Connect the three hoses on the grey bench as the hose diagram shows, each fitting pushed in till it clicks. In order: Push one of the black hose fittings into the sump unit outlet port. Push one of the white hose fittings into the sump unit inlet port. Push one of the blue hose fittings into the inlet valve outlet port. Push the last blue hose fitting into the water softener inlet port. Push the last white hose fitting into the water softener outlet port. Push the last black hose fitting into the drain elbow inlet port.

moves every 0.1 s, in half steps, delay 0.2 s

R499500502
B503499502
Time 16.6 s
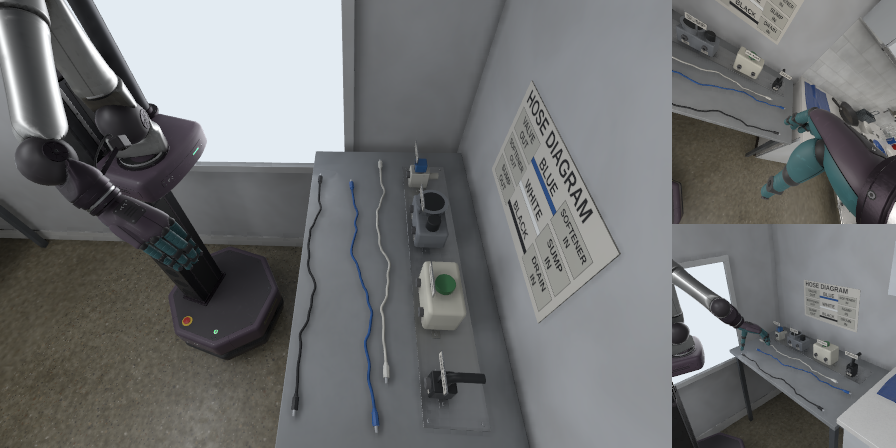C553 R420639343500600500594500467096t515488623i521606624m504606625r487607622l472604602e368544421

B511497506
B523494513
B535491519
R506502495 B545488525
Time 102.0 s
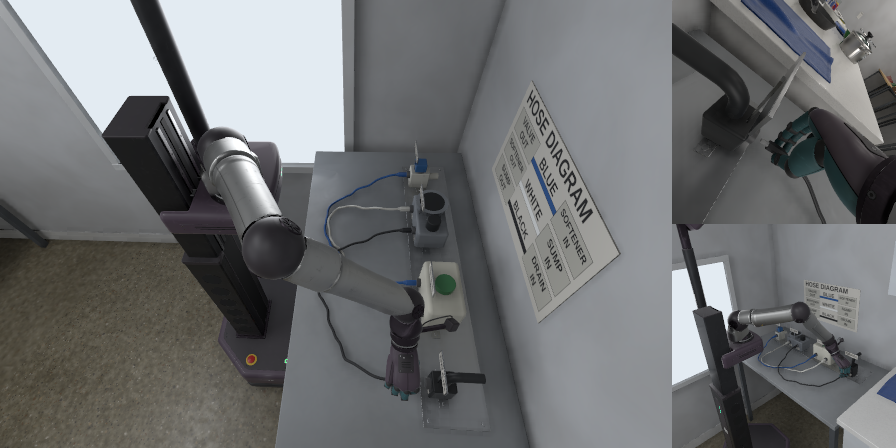C553 R542729299501600500496500400009t518532625i523557627m505555626r487550622l473550609e477614325

R539498508
R544496511
R543496516
R541496516
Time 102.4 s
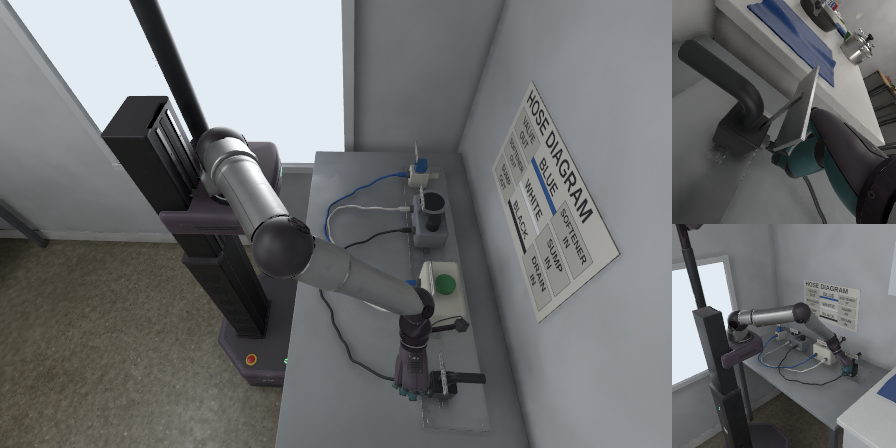C553 R547729299500600500495500400009t517532625i523557627m505555626r487550622l473550609e481616327

hold
R520496510
R508498506
R496498502
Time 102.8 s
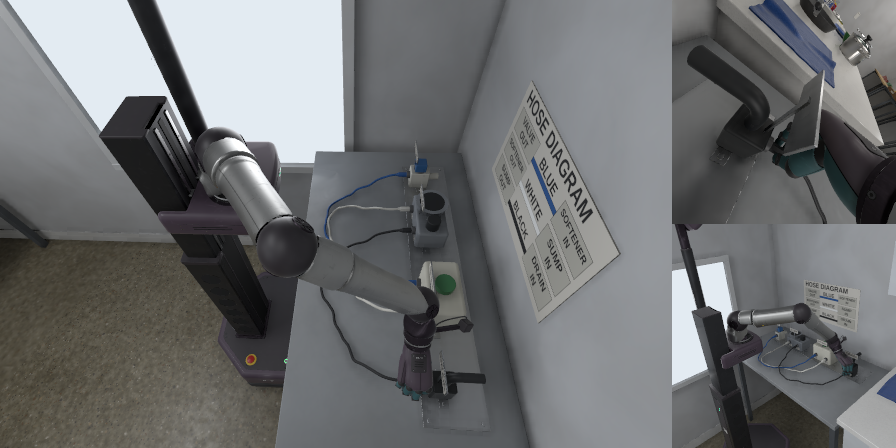C553 R548729299499600499494499400010t516532625i523557627m505556626r487551623l473550609e483618328

R488498499e479494488
R488498499
hold
hold
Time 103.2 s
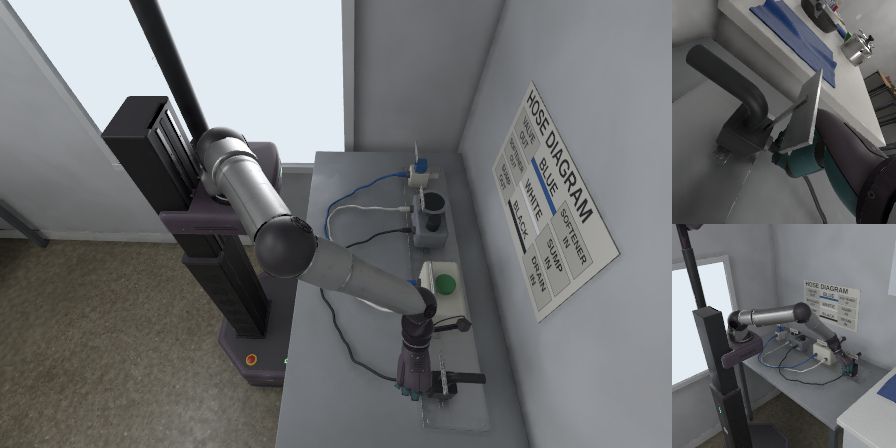C553 R548729299500600500495500400009t517532625i523557627m505556626r487551622l473550609e482617327

Rt502535485i496477491m500489495l500499500
hold
Rt502539482i495475489m500488494
Rl499500500
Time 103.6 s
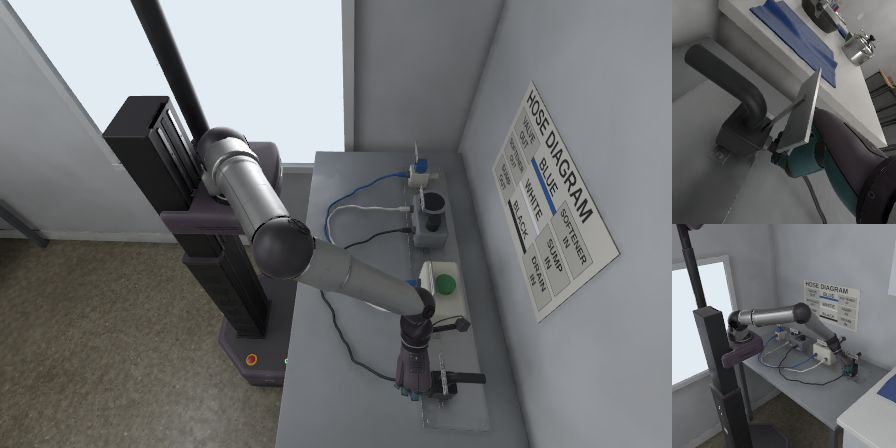C553 R547729299501600500496500400009t518532625i524557627m505555626r487550622l473549609e481617326

Rt499525491i496487495m499501498r500507501l496510502
R497500500t497494500i498515501m499520501r499523503l496529503
R497498500t496470500i500534499m499538500r498542500l499540499
Rt497463499i498535498r500536499l502531496
R494488501t498471498i498525497r502521498
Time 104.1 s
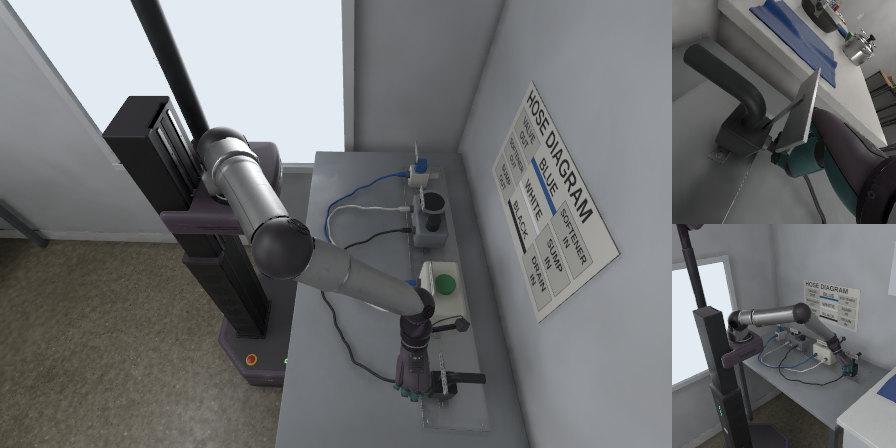C553 R547729299501600500496500400012t518532625i524560628m505560626r487557623l469560612e480616326

R489474501t500489498i498509498m500507498r502509498l503509497
R475452503t500499499
R458432505m500501500l501507497
R438416505t500501500
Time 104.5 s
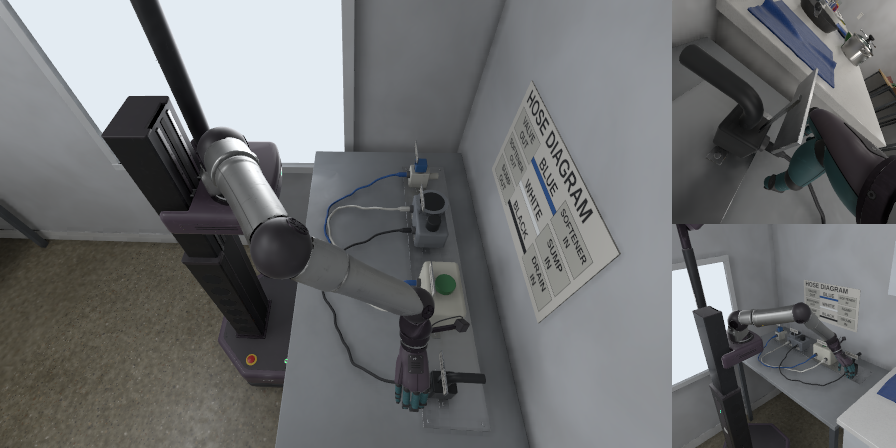C553 R547728299501600500496500400081t515498624i521594625m504593626r488593622l472589609e480615326

R420410506
R410414506l499503499e420412499
R410424509e420420502
R424442507
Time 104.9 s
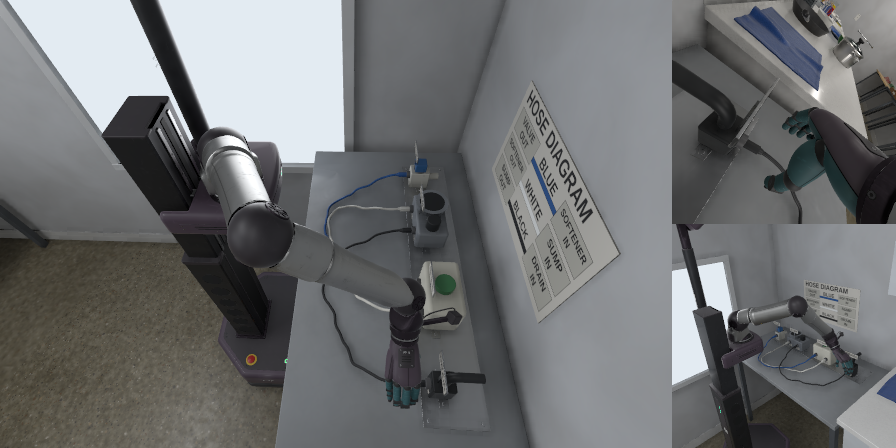C553 R539716299501600500496500400080t515499624i521594625m504594626r488595621l473592608e472604326

R445460506
R468478503
R485488503
hold
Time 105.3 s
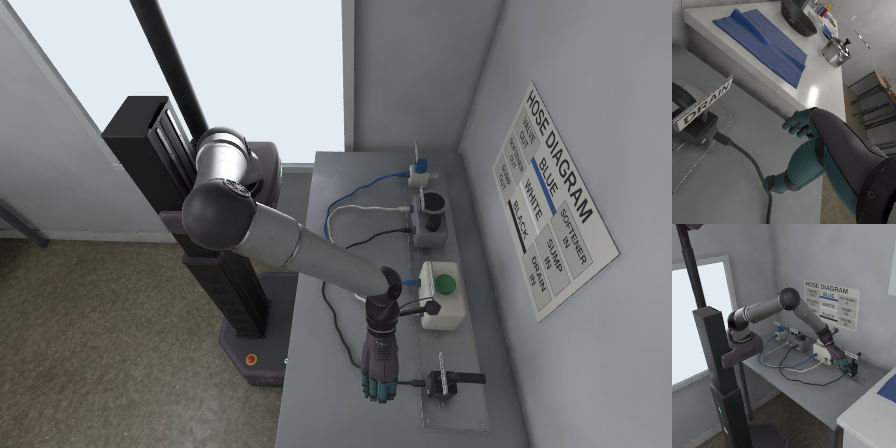C553 R527706300501600500496500400080t515499624i521594625m504594626r488595621l472595607e461593326

hold
hold
hold
hold
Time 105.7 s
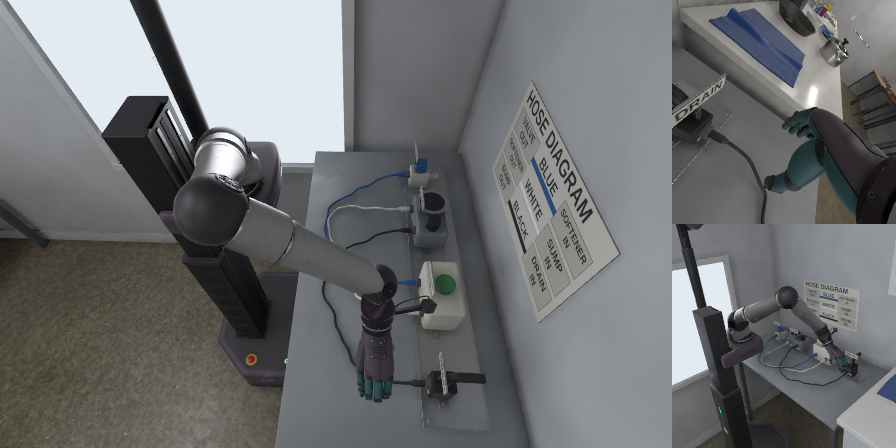C553 R525705300501600500496500400080t515499624i521594625m504594626r488595621l472596607e460591326

hold
hold
hold
hold
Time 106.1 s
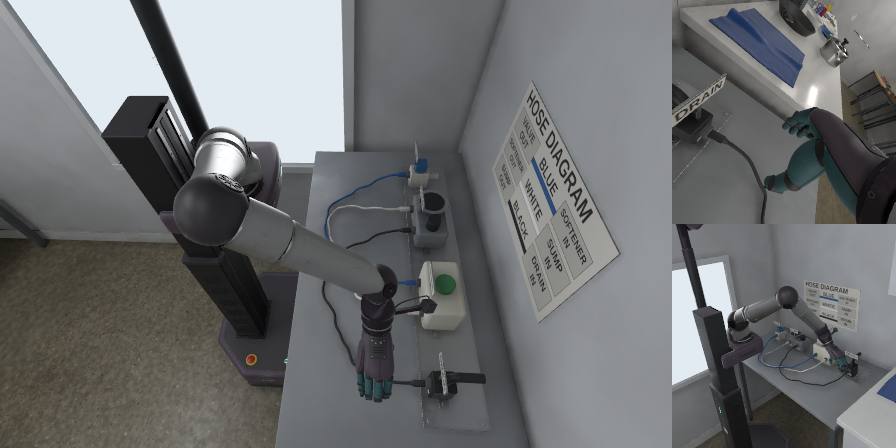C553 R525705300501600500496500400080t515499624i521594625m504594626r488595621l472596607e460591326

hold
hold
hold
hold
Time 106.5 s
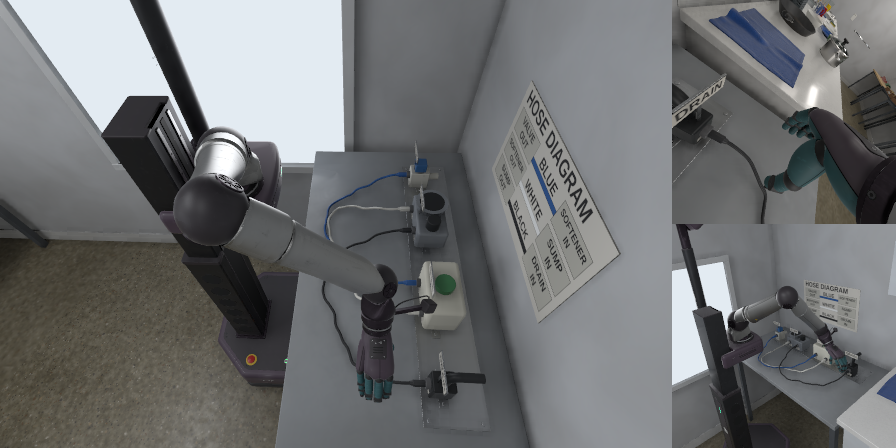C553 R525705300501600500496500400080t515499624i521594625m504594626r488595621l472596607e460591326

done
